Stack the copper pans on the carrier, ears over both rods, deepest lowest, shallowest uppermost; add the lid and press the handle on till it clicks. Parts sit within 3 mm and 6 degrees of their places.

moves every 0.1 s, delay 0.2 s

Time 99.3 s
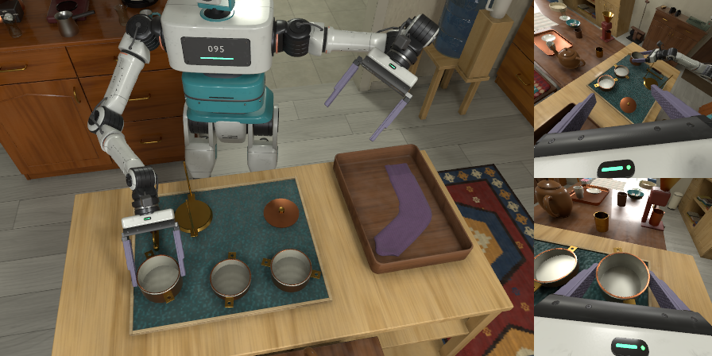C550 R430756377519559422403500477110e377726492 L549683445439564453424471558128e600686535

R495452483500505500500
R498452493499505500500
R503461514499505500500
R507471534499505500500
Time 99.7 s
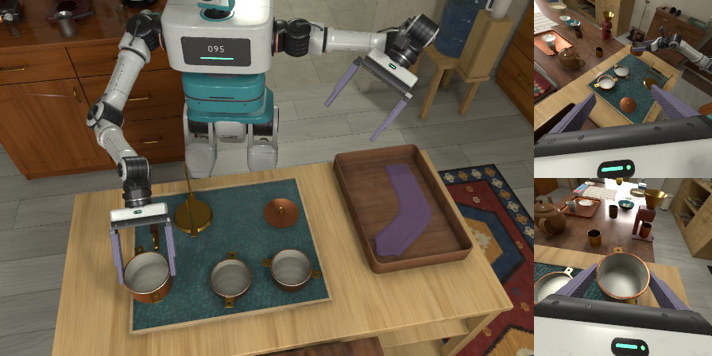C550 R427737369514559421401500483110e381716485 L549683444439564453424471558128e600686535

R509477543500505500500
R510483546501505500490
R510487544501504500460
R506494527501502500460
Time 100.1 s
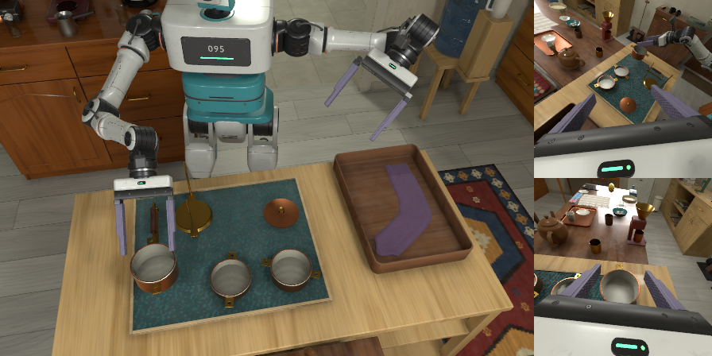C550 R429723378508558419401500490100e378714485 L549683445439564453424471558128e600686535

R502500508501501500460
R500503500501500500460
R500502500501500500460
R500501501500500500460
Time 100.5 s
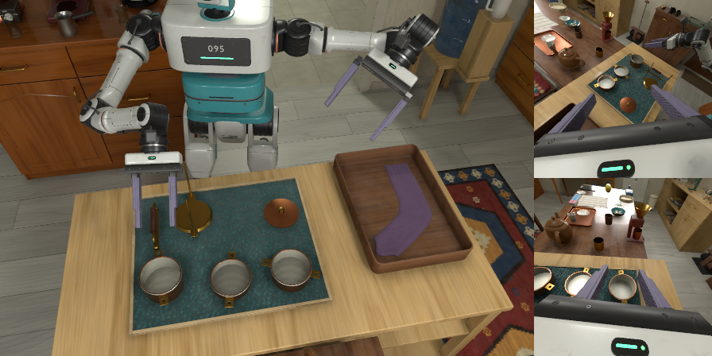C550 R433718392504558419400500495060e376714486 L549683445439564453424471558128e600686535

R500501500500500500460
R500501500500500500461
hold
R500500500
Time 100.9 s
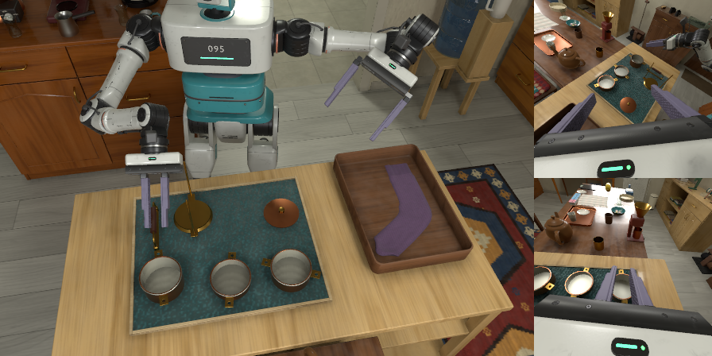C550 R433718392504558419400500495028e376715486 L549683445439564453424471558128e600686535

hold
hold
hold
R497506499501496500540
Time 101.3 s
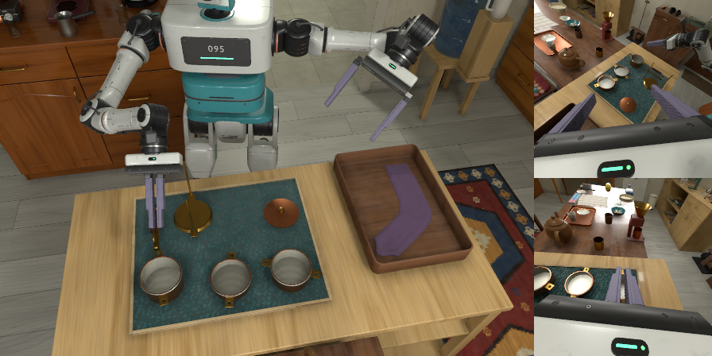C550 R433718392504558419400500495008e376715486 L549683445439564453424471558128e600686535

R494512498501492500540
R491518497501488501540
R491523497501485501540
R489525497502483501540
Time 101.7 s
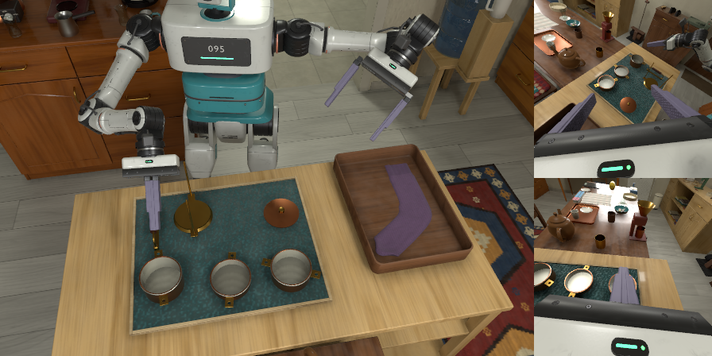C550 R431721392509559420401500489000e374716488 L549683445439564453424471558128e600686535

R488526497502482501540
R488525497502483501540
R489526497502483501540
R490525497502483501540
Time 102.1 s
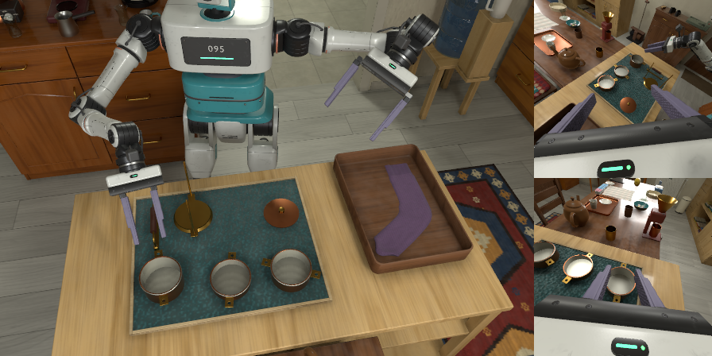C550 R427732390527561426406499465064e364718494 L549683445439564453424471558128e600686535

R491525497502483501524
R497524496502483501500
R502521495502485501500
R505515496501489501500
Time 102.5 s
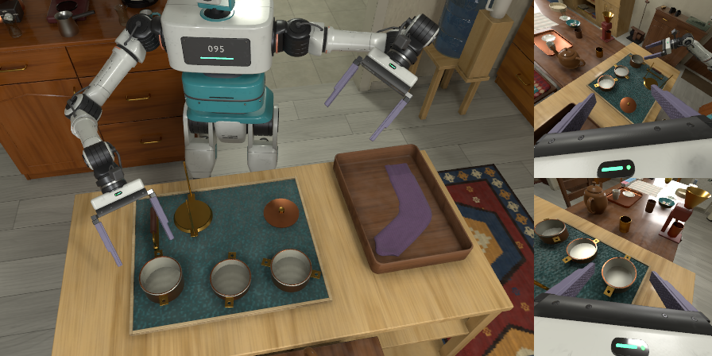C550 R422743389544564437419499442128e361719497 L549683445439564453424471558128e600686535

R505510497500493500500
R503505498500496500500
hold
hold
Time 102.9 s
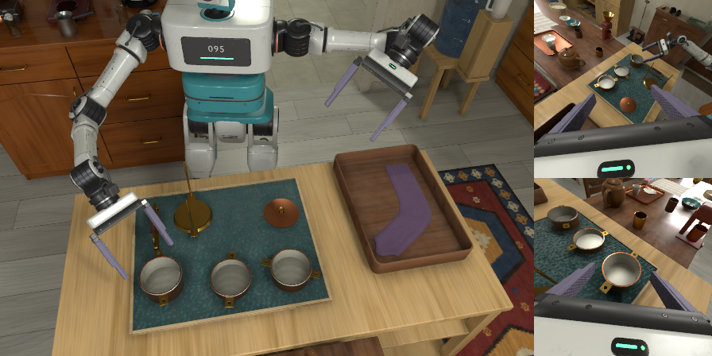C550 R424750387554565447430500429128e366719494 L549683445439564453424471558128e600686535

hold
R504507497
R508514493
R510518491
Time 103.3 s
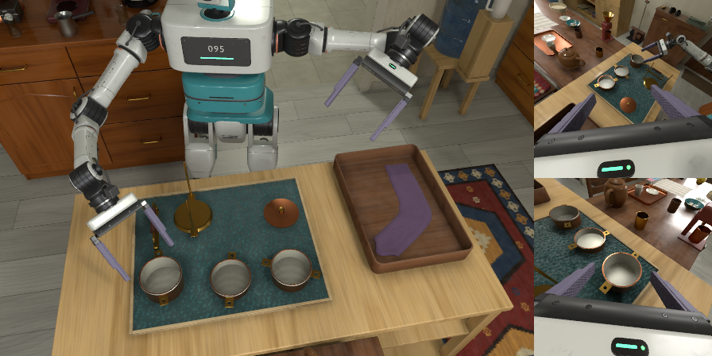C550 R424750387555565448431500428128e366718493 L549683445439564453424471558128e600686535

R510518490
R509517491
R508515493
R506511494
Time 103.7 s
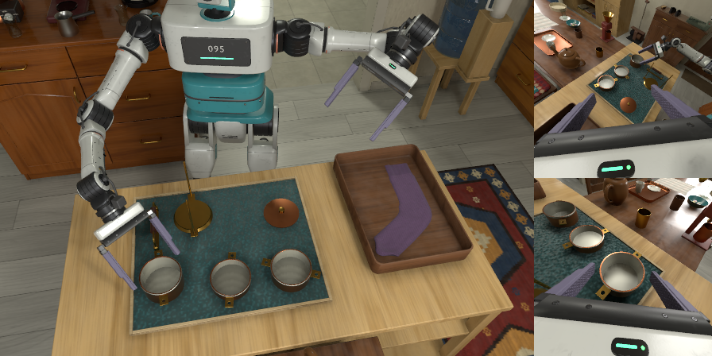C550 R428758383555566448431500428128e372720491 L549683445439564453424471558128e600686535

R504508496500500500460
R502504497500500500460
R502503499500500500460
hold
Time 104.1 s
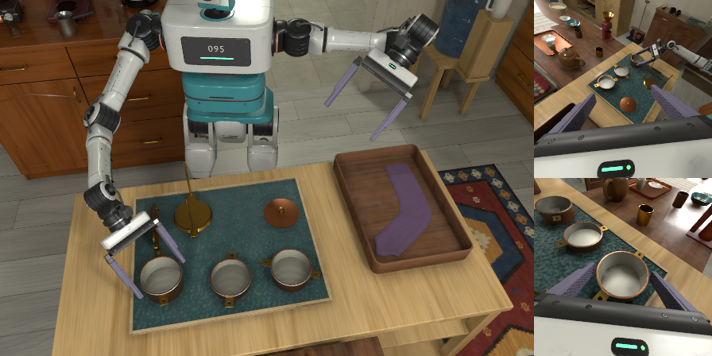C550 R430762381555566448431500428128e377720489 L549683445439564453424471558128e600686535

R500501500500500500460
R500501500500500500490
R500501500500500500490
R500501500500500500490
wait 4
R500490500
R500478501
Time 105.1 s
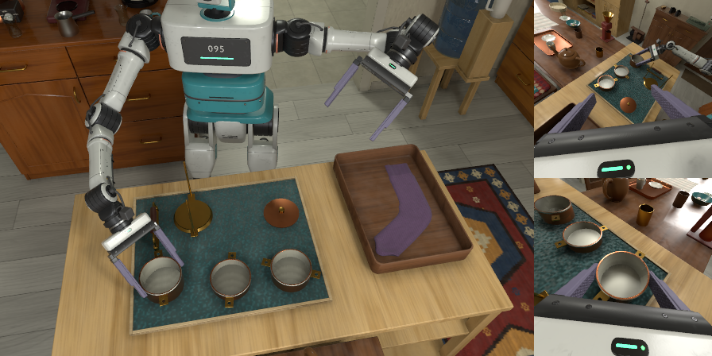C550 R431763380555565448431500428110e378720489 L549683445439564453424471558128e600686535

R501463501
R501457503500501500500
R501451504
R502447505499501500500
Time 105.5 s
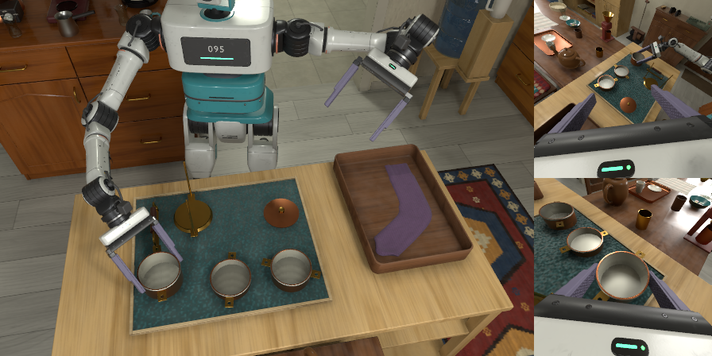C550 R431758380555566448431500428110e375717488 L549683444439564453424471558128e600686535

R502445508499501500500
R503447513500501499500
R505451522500502499500e488488502
R508457531
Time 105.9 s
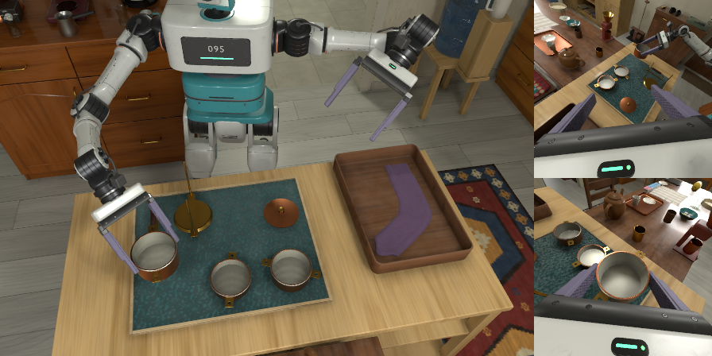C550 R432733383553566447430499429110e371709487 L549683444439564453424471558128e600686535

R510467540500501500500
R511476546500501500500
R512484550
R513488551500500499500
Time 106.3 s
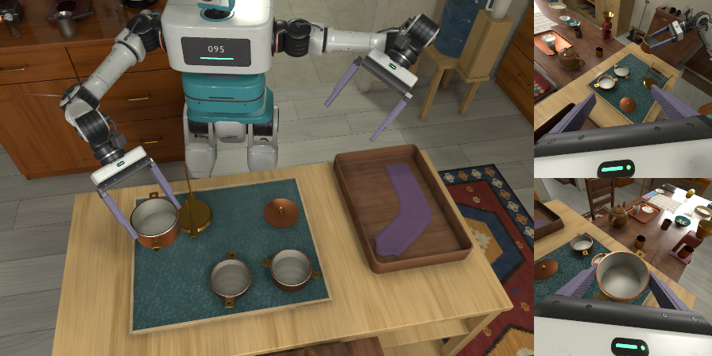C550 R435714396552566445428500431110e364705489 L549683445439564453424471558128e600686535

R514490552501501499500
R513493551
R512504548500500500500
R510516541500500500500
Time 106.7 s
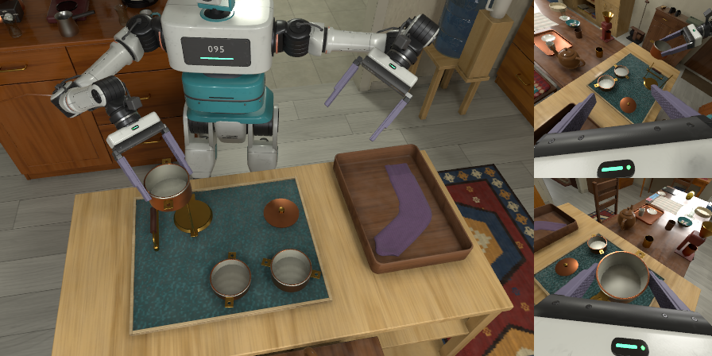C550 R440708418551565444426500433110e356705495 L549683445439564453424471558128e600686535

R507520526
R504518512501500499500
R502511504
hold
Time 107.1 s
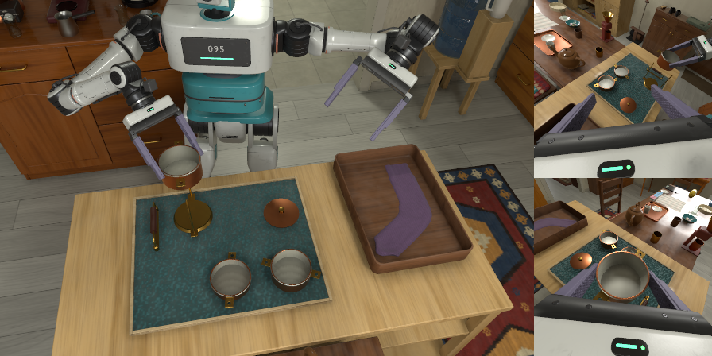C550 R444713435550565443425499434110e352708500 L549683445439564453424471558128e600686535

hold
R500509501
R499520501
R499526501
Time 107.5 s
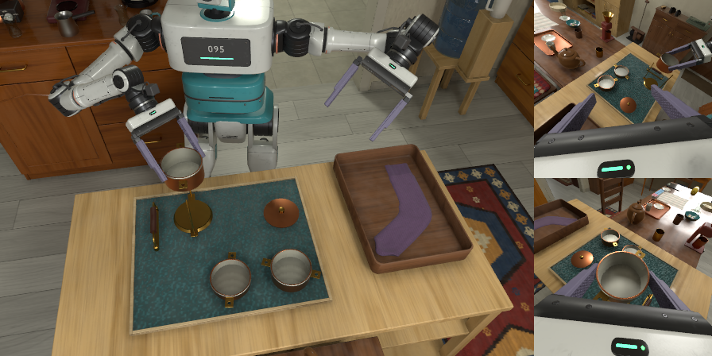C550 R445716436550565444425500434110e351710501 L549683445439564453424471558128e600686535

R500526501
R500522501
R500517500
R500513500
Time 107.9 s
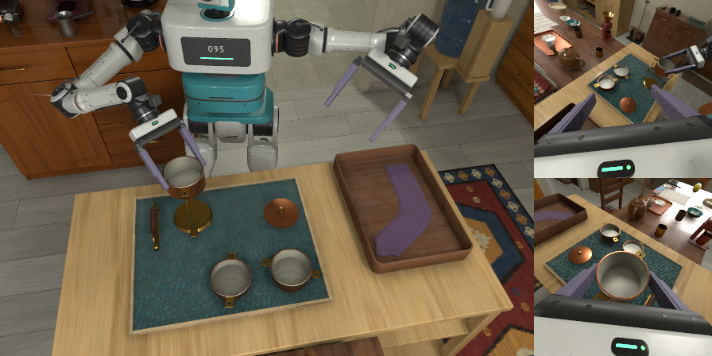C550 R445726437551565444425500434110e350715505 L549683445439564453424471558128e600686535

R499511500
R500515501
R500522501
R500528500
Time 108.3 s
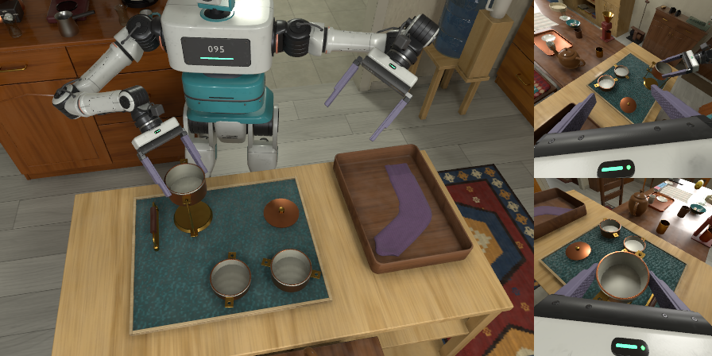C550 R445733437551565444425500433110e349718507 L549683445439564453424471558128e600686535

R500532500
R500533500
R499532500
R499528501
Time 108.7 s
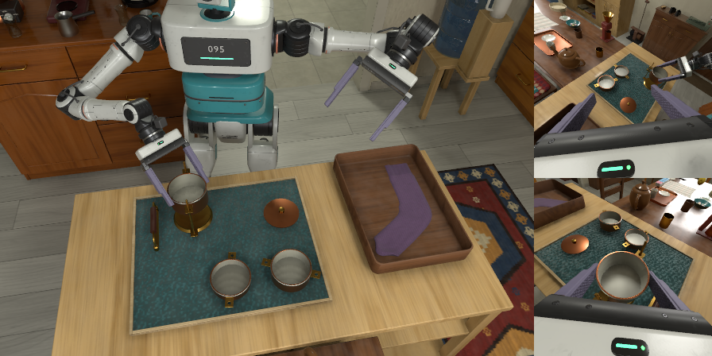C550 R445743437551565444425500433110e349723512 L549683445439564453424471558128e600686535

R500523501
R500516500
R500510501
R500504501
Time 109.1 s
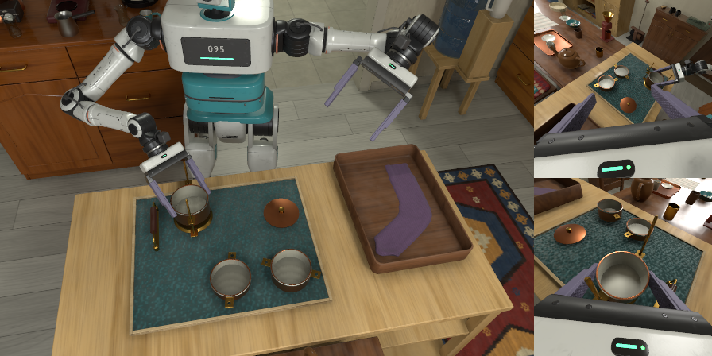C550 R445756437551565444425500434110e349728516 L549683445439564453424471558128e600686535

hold
R500501500
hold
R500499500
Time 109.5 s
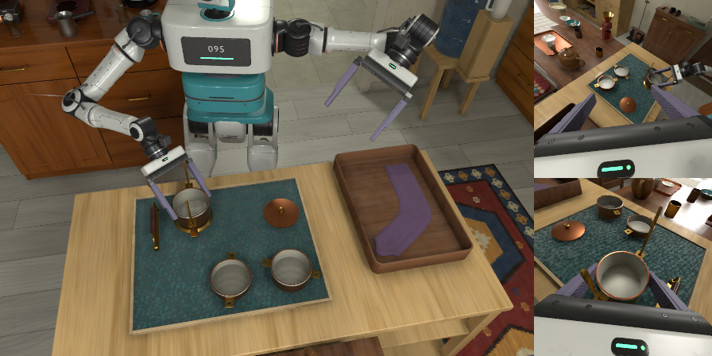C550 R445760437550565443425500434110e349729517 L549683445439564453424471558128e600686535

hold
hold
hold
R500500500500500500512
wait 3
R500500500500500500506
R496493504 L496506495500497499500
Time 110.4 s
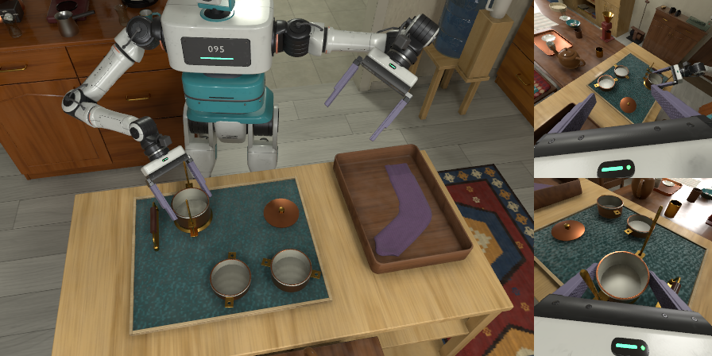C550 R445760437550565444425500433113e349729516 L549683445439564453424471558128e600686535

R492484508 L492513489501493498500
R490477511 L487521483502490497500
R491473511 L483528478502487497500
R493467508501500501500 L482532475502484496500
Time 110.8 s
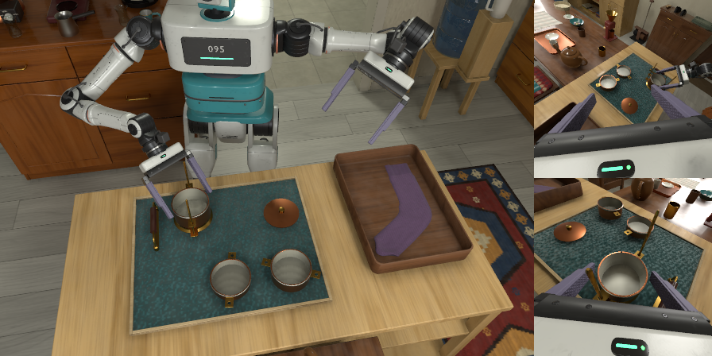C550 R444758438550565443425500433128e347727517 L548685443442565451422472555128e600686535

R495460506503499502500 L482533475502483496500
R497454503504498503500 L481533474501484496500
R498450502504498504500 L481533474502484496500
R490452504504498504500 L481532475502483496500
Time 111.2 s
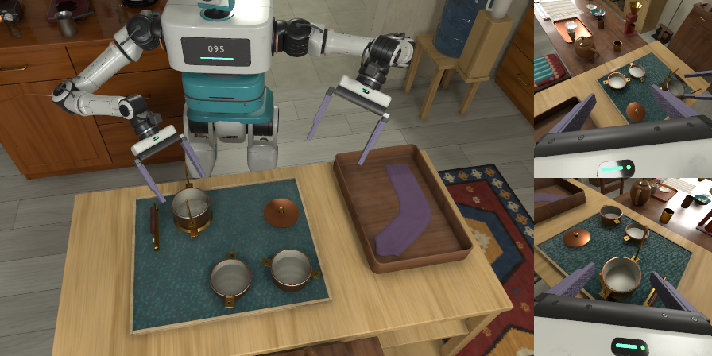C550 R440742442550567445425500433128e344720515 L540699432459570441409475534128e599689529

R479457509504498504500 L481532475502483496500
R465469513504498504500 L481532475502483496500
R456482516504498504500 L482532476502483495500
R451490518504498504500 L482533476501483495500
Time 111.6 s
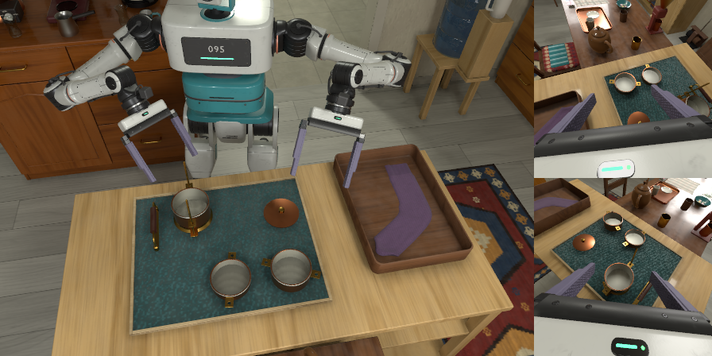C550 R436723444547572450427500431128e344709508 L532712422477573436403480512128e593695513

R450493519504498504500 L482532476501483496500
R451495518504498503500 L482532477502484496500
R455496516504498503500 L482532477502484495500
R465496513503498503500 L481533477502483495500
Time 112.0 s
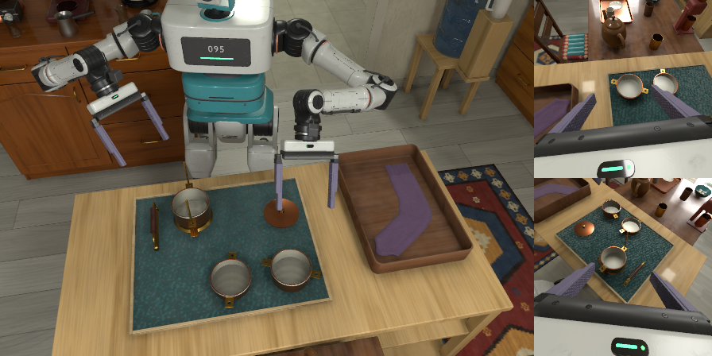C550 R414715453544578456430499429128e334701522 L523728410501576436402487483128e579702495

R476497509502499502500 L481533477502483496500
R487499504 L486532479502485496500e458504478
L491530482502486496500e465496483
R500500500 L498523486501489497500e475496489
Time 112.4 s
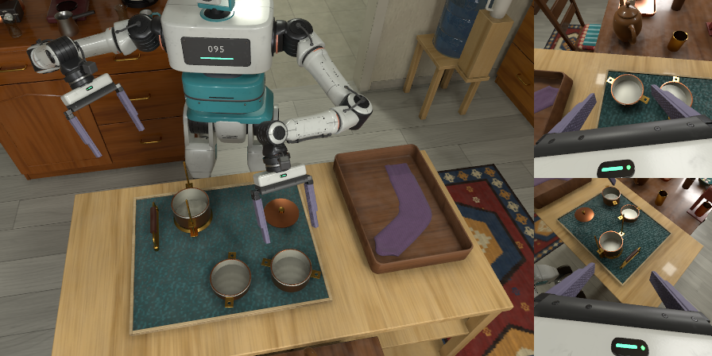C550 R398713458542581460432500427128e328696535 L514743400522578441409495459128e559707481

R500500500 L503516491500493498500e485501495
L504509496500496500500e494503499
L502504499e499501500
hold
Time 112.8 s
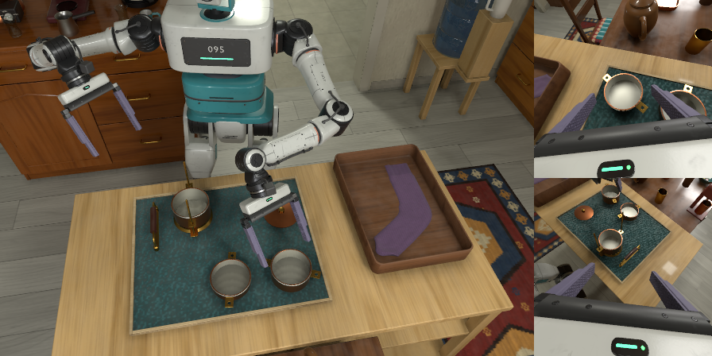C550 R397713459542582461432500427128e328696536 L512753394536577448417500444128e547707476

hold
L503510496
L506520491
L507524489
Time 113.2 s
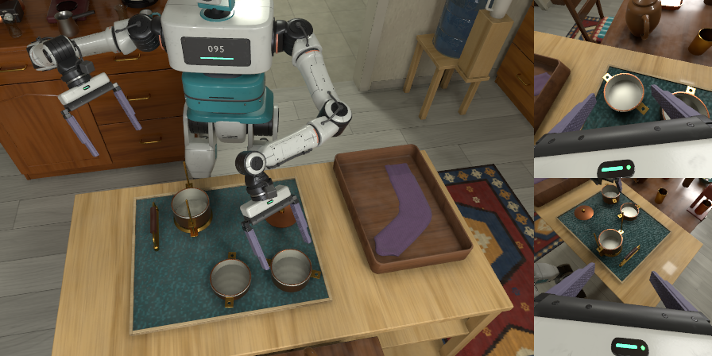C550 R397713459542582461431500427128e328696536 L513754393536578448418500443128e547707476

L506522489
L505517492
L504512495500501500460
L503507497500501500460
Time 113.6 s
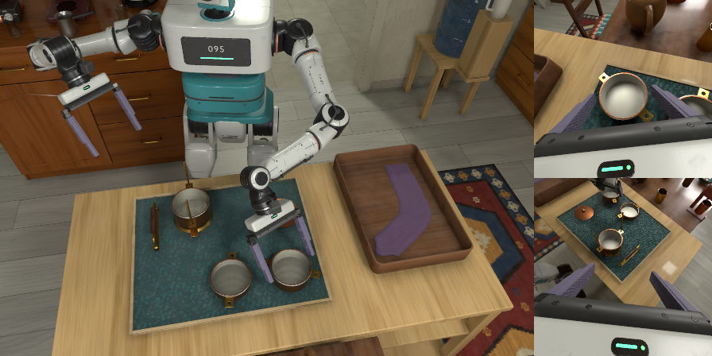C550 R397713459542582461431500427128e328696536 L516764389536578448418500443128e545710476

L502504498500500500460
hold
L500500500500500500460
L500500500500500500490
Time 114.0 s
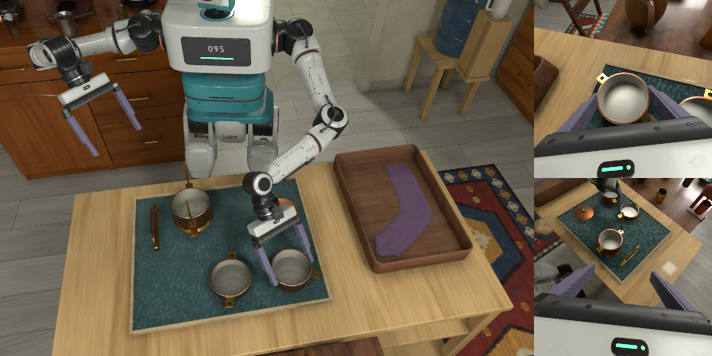C550 R397713459542582461431500427128e328696536 L517767387535578448418500443110e545711477

L500500500500500500490
L500500500500500500490
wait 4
L499490501
L496479503500501500500
L488471507500505500500
L479470513500509500500
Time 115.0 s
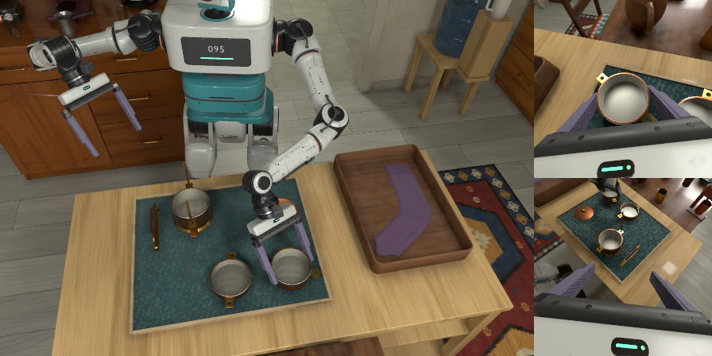C550 R397713459542582461431500427128e328696536 L516764388535578448417500444110e545711477

L470469518500513500500
L464470522500515500500
L462470523500516499500
L461470524500516500500
